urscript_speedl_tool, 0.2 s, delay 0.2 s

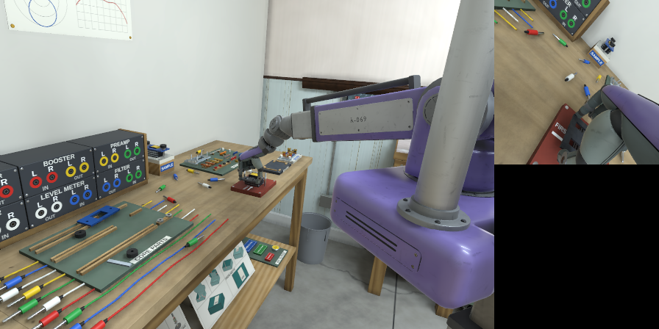R 26 414 1068, 5 100 7, -90 1 44, 29, tips 15 12 122, 15 80 123, 7 33 71, -8 28 64, -17 31 56. Base. Camera 466, 2 32 95, 100 -5 0

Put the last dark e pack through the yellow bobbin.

speedl(in_tool([-0.023, -0.002, 0.007, -0.04, -0.04, 0.02]), a=5)
rq_move(218)
set_thumb([0.000, 0.000, 0.000])
set_index([0.000, 0.000, 0.000])
set_middle([0.000, 0.000, 0.000])
set_ring([0.000, 0.000, 0.000])
set_little([0.000, 0.000, 0.000])
set_base([0.000, 0.000, 0.00])
